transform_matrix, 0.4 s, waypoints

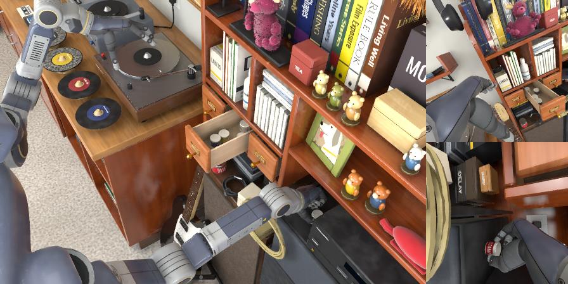R 756 -186 942, 37 -46 -81, 79 62 0, 17, tips 15 25 125, 15 69 126, 6 44 74, -10 40 66, -22 39 59. L 480 321 1305, 29 -31 -90, -95 0 -31, 96, tips 15 12 123, 21 -106 124, 4 -106 125, -13 -107 122, -28 -104 102. Camera 137 -603 2017, 36 56 -74, 84 -54 0
right matrix: -0.498 0.787 0.365 0.756 0.635 0.618 -0.465 -0.186 -0.591 0.000 -0.807 0.942; gripper: 0.017; thumb: 0.015 0.025 0.125; index: 0.015 0.069 0.126; middle: 0.006 0.044 0.074; ring: -0.010 0.040 0.066; little: -0.022 0.039 0.059
left matrix: -0.097 -0.951 0.294 0.480 -0.951 0.002 -0.308 0.321 0.292 -0.310 -0.905 1.305; gripper: 0.096; thumb: 0.015 0.012 0.123; index: 0.021 -0.106 0.124; middle: 0.004 -0.106 0.125; ring: -0.013 -0.107 0.122; little: -0.028 -0.104 0.102

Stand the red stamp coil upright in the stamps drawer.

right matrix: -0.498 0.787 0.365 0.756 0.635 0.617 -0.465 -0.186 -0.591 0.000 -0.807 0.942; gripper: 0.001; thumb: 0.016 0.035 0.122; index: 0.016 0.058 0.123; middle: 0.006 0.044 0.071; ring: -0.010 0.040 0.063; little: -0.021 0.039 0.057
left matrix: -0.097 -0.951 0.293 0.480 -0.951 0.002 -0.308 0.321 0.293 -0.309 -0.905 1.305
